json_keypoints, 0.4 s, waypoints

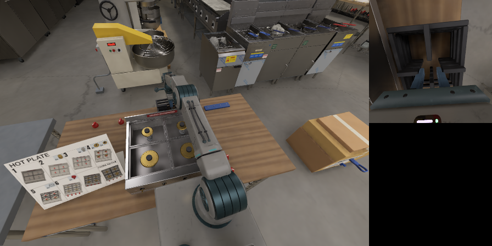R 766 46 111, -1 0 -100, 100 1 -1, 31. Base. Head -14 52. Camera -3 132 848, 60 -15 -78, -24 -97 0
{"arm": {"points": [766.8, 46.4, 231.5, 740.5, 46.3, 111.7, 791.4, 46.6, 111.3]}, "base": [0.0, 0.0, 0.000], "head": [-0.244, 0.902]}

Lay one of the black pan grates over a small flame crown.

{"arm": {"points": [767.0, 46.1, 228.6, 729.9, 45.9, 108.8, 802.8, 46.3, 108.4]}, "head": [-0.246, 0.902]}
